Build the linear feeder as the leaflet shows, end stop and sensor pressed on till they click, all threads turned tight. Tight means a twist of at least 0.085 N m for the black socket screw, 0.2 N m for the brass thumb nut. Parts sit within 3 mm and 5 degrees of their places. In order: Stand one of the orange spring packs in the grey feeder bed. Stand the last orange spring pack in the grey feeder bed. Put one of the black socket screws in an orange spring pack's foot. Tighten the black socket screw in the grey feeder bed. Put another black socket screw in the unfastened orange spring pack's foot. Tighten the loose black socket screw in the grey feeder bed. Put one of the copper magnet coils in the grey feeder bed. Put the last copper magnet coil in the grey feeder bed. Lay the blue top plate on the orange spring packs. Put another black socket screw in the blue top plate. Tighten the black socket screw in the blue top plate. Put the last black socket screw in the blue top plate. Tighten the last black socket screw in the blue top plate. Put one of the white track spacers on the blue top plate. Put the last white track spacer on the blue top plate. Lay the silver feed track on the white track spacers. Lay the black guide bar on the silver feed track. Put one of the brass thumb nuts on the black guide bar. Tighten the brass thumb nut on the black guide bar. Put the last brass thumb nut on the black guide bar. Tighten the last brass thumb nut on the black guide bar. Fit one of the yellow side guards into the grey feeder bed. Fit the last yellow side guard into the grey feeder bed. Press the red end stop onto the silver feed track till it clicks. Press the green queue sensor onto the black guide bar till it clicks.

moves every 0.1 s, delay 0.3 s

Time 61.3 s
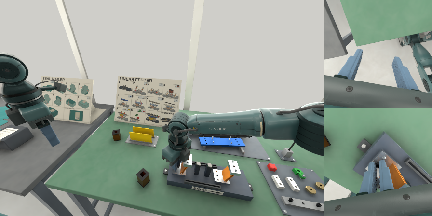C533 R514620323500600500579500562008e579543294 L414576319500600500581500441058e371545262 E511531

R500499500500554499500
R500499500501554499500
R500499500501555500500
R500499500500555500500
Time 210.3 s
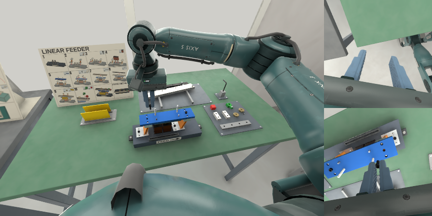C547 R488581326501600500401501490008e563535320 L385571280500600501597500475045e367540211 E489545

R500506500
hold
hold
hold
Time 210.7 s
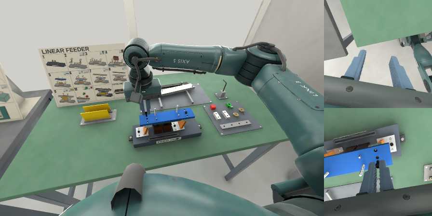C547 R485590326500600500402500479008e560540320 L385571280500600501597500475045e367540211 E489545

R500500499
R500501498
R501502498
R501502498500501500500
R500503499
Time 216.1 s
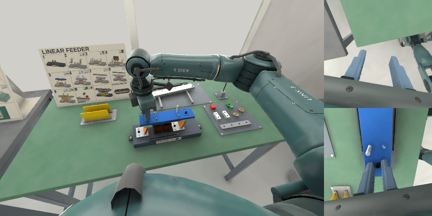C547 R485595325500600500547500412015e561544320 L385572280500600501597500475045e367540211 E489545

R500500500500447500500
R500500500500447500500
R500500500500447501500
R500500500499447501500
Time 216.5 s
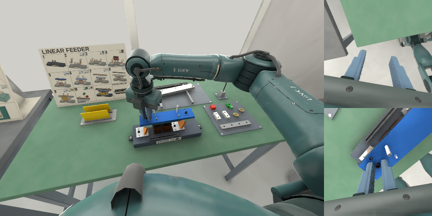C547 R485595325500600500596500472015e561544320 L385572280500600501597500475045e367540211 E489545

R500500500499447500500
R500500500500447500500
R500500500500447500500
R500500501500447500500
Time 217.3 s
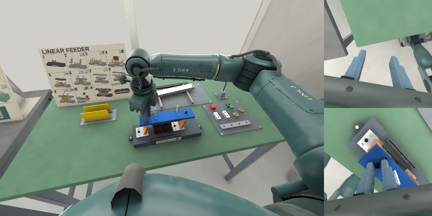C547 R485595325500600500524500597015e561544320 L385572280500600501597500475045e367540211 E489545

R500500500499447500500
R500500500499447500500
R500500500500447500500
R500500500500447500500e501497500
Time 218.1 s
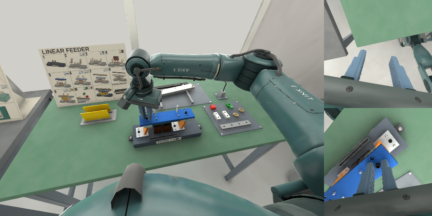C547 R485595325500600500402500519015e561543320 L385572280500600501597500475045e367540211 E489545

R500500500500447501500
R500500500500447500500
R500500500500450500500
R499501500500462500500
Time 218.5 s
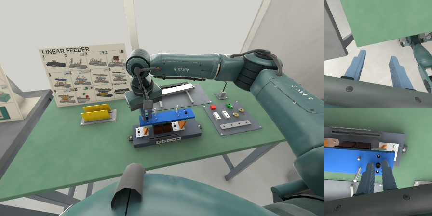C547 R486595325500600500418500443015e561543320 L385572280500600501597500475045e367540211 E489545

R500503500500476500500
R500502500500488500500
hold
R500500500
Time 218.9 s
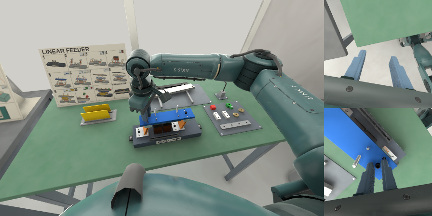C547 R485596325500600500470500405015e561543320 L385572280500600501597500475045e367540211 E489545

R500500500500500500485
hold
hold
hold
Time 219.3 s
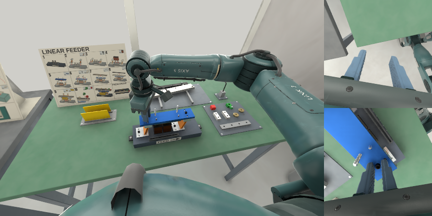C547 R485596325500600500476500403014e561544320 L385572280500600501597500475045e367540211 E489545

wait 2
R500500500500523500500
R500500500500546500500
R500500500500554500500
R500500500500554500500
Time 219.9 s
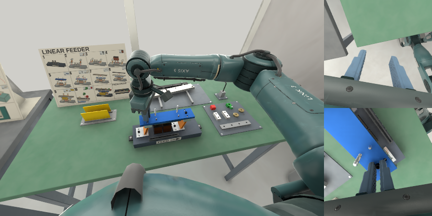C547 R485596325500600500472500404009e561544320 L385572280500600501597500475045e367540211 E489545

R500500500500554499500
R500500500500554499500e500498500
R500500500501554500500
R500500500501554500500
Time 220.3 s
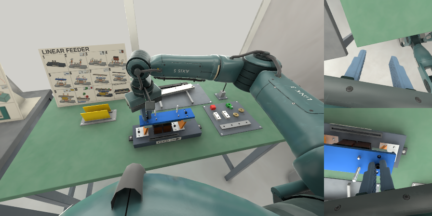C547 R485596325500600500411500454009e561544320 L385572280500600501597500475045e367540211 E489545

R500500500500554500500
R500500500500554499500
R500500500500555499500
R500500500501555500500
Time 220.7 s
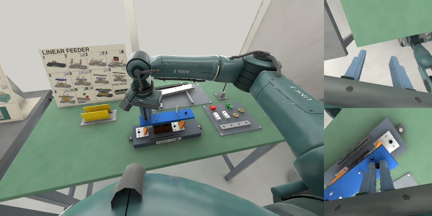C547 R485597325500600500406500534009e561544320 L385572280500600501597500475045e367540211 E489545

R500500500501554500500
R500500500500554500500
R499500500500555499500
R499500500500554499500e500498500
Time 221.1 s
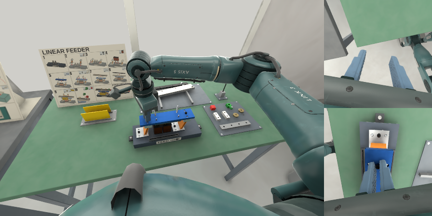C547 R485597325500600500462500593009e561545320 L385572280500600501597500475045e367540211 E489545

R499500500501554500500
R500500500501555500500
R500500500500555500500
R500500500500554500500
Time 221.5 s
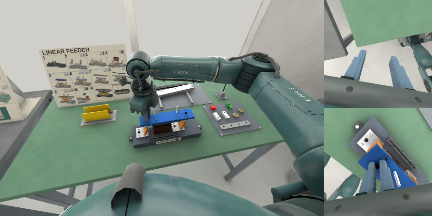C547 R485597325500600500542500591009e561545320 L385572280500600501597500475045e367540211 E489545

R500500500501554499500
R500500500501555499500
R500500500500554499500
R500500500500554500500
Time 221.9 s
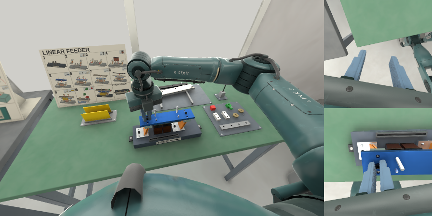C547 R485597325499600500595501530009e561546320 L385573280500600501597500475045e367540211 E489545

R500500500501554500500
R500500500500555499500e499497501
R500499500500555499500 Le500503501
R500499500500550499500e499500500
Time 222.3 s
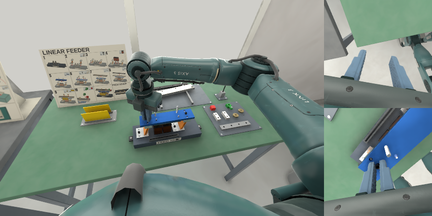C547 R485597325499600500587501450009e561547320 L385573280500600501597500475045e367540211 E489545

R500499500500531500500
R500499500500511500510
R500499500500502500506
hold
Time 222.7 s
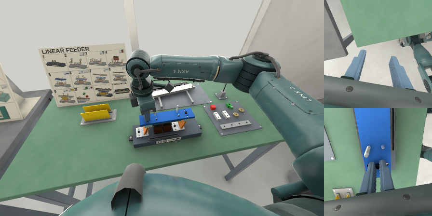C547 R485596325500600500528500404009e561545320 L385571280500600501597500475045e367540211 E489545

hold
R500501500500496500500
R500501500500477500500
R500500500500458500500
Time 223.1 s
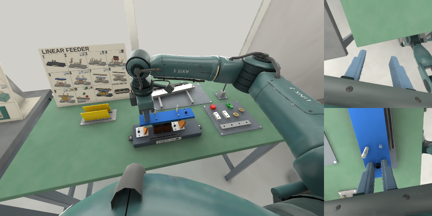C547 R485596325500600500524500403015e561545320 L385571280500600501597500475045e367540211 E489545

R500500500500449500500
R500500500499447500500
R500500500499447500500
R500500500500447500500
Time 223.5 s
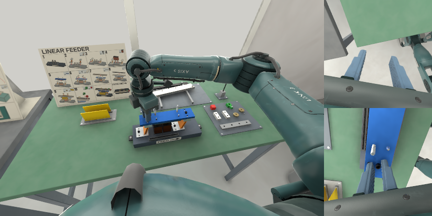C547 R485596325500600500563500422015e561545320 L385571280500600501597500475045e367540211 E489545

R500500500500447500500
R500500500500447500500
R500500500500447501500
R500500500499447501500
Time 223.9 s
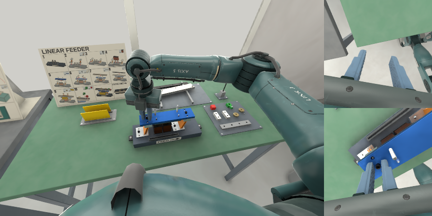C547 R485596325500600500600500492015e561545320 L385571280500600501597500475045e367540211 E489545

R500500500499447500500
R500500500500447500500
R500500500500447500500
R500500500500447500500
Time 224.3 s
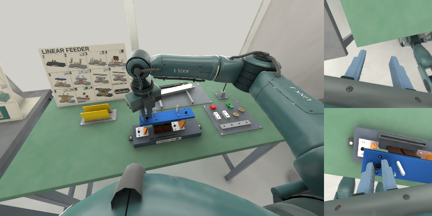C547 R485596325500600500575500566015e561545320 L385571280500600501597500475045e367540211 E489545

R500500500499447500500
R500500500499447500500
R500500500500447501500
R500500500500448501500
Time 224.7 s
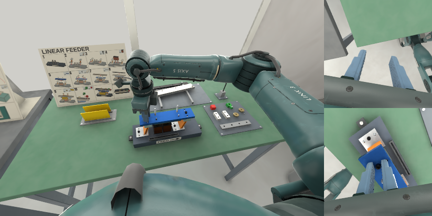C547 R485596325500600500504500600015e561544320 L385571280500600501597500475045e367540211 E489545

R500500500499447500500
R500500500499447500500
R500500500500447500500e501496500
R500500500500447500500
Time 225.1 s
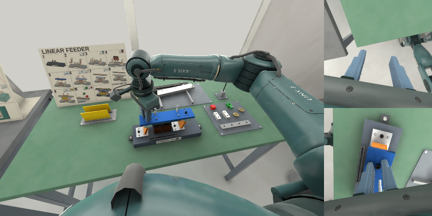C547 R485596325500600500431500572015e561544320 L385571280500600501597500475045e367540211 E489545

R500500500500447500500
R500500500499447500500
R500500500499447500500
R500500500500447501500
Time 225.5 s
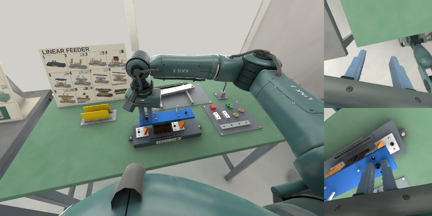C547 R485596325500600500400500499015e561543320 L385572280500600501597500475045e367540211 E489545

R500500500500447501500
R500500500500449500500
R500500500500462500500
R500500500500476500500
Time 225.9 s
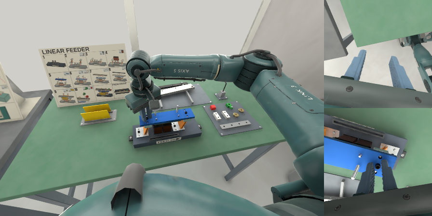C547 R485596325500600500432500427015e561544320 L385572280500600501597500475045e367540211 E489545

R500500500500489500500
hold
hold
R500500500500500500485
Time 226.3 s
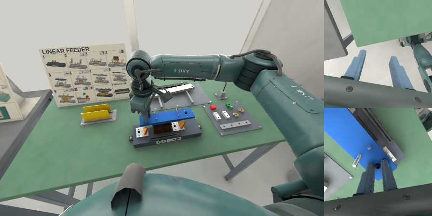C547 R485596325500600500475500403015e561543320 L385572280500600501597500475045e367540211 E489545

hold
hold
hold
hold
hold
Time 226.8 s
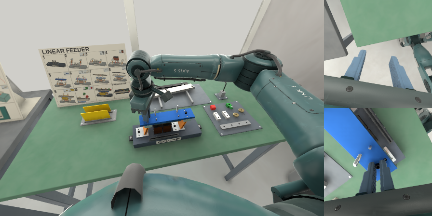C547 R485596325500600500476500403009e561543320 L385572280500600501597500475045e367540211 E489545

R500500500500523500500
R500500500500546499500
R500500500500553499500
R500500500500553500500
R500500500500554500500
R500500500501555500500
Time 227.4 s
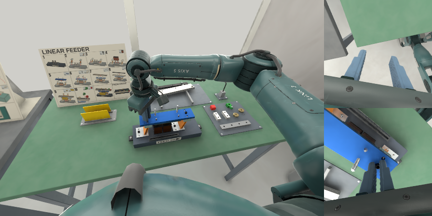C547 R485596325500600500445500417008e561544320 L385572280500600501597500475045e367540211 E489545

R500500500501555500500
R500500500500554500500
R500500500500554500500e500498500
R500500500500554499500
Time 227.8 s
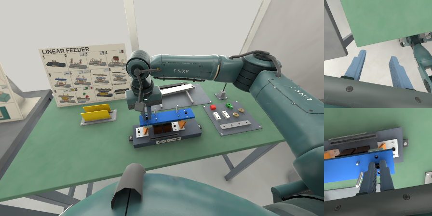C547 R485596325500600500401500484008e561544320 L385572280500600501597500475045e367540211 E489545

R500500500500554499500
R500499500501554500500
R500499500501555500500
R499499500500555500500
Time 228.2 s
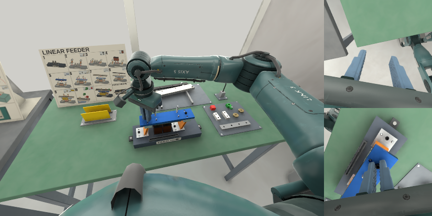C547 R485597325500600500421500562008e561544320 L385572280500600501597500475045e367540211 E489545

R499499500500554499500
R499499500501554499500
R500499500501554500500
R500499500501554500500
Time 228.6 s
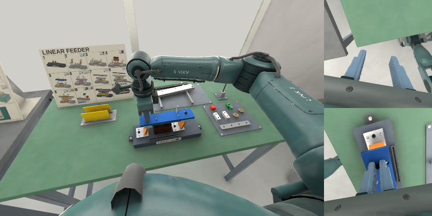C547 R485597325500600500492500600008e561545320 L385572280500600501597500475045e367540211 E489545

R500499500501554500500
R499499500501554500500e500498500
R500499500500555500500
R500499500500554499500
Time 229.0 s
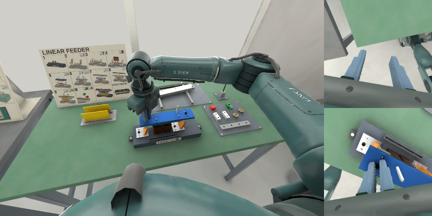C547 R485597325500600500568500573008e561546320 L385572280500600501597500475045e367540211 E489545

R500499500501554499500
R500499500501554499500
R500499500500554500500
R500499500500555500500
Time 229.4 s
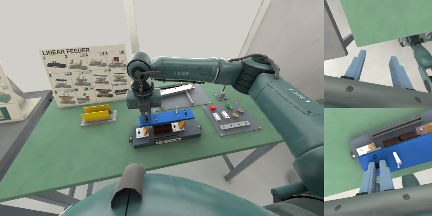C547 R485597325500600500600500500008e561546320 L385573280500600501597500475045e367540211 E489545

R500499500501555499500
R500499500500550499500e499497501
R500499500500531500500 Le500504501
R500499500500511500510
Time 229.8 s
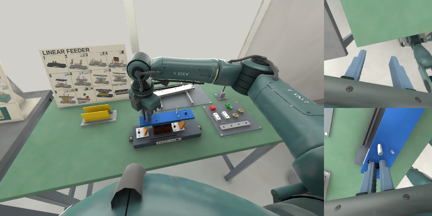C547 R485597325499600500567500426008e561547320 L385573280500600501597500475045e367540211 E489545

R500499500500501500507
hold
hold
R500500500500496500500
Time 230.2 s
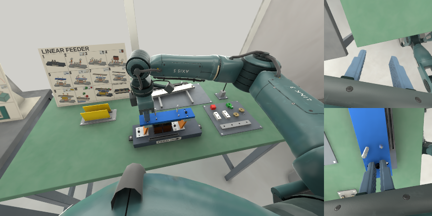C547 R485596325500600500525500403014e561544320 L385571280500600501597500475045e367540211 E489545

R500500500500478500500
R500500500500458500500
R500500500500449500500
R500500500499447500500
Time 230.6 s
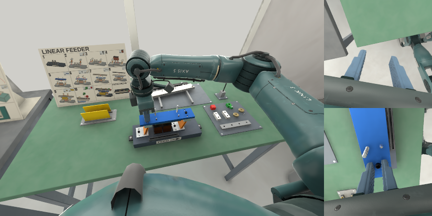C547 R485596325500600500527500404015e561544320 L385572280500600501597500475045e367540211 E489545

R500500500499447500500
R500500500500447500500
R500500500500447501500
R500500500500447501500
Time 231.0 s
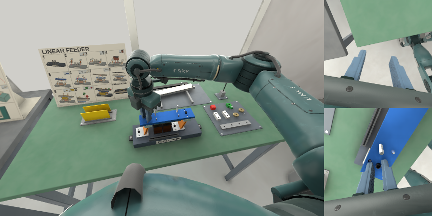C547 R485596325500600500583500445015e561544320 L385572280500600501597500475045e367540211 E489545

R500500500500447500500
R500500500500447500500
R500500500499447500500
R500500500499447500500
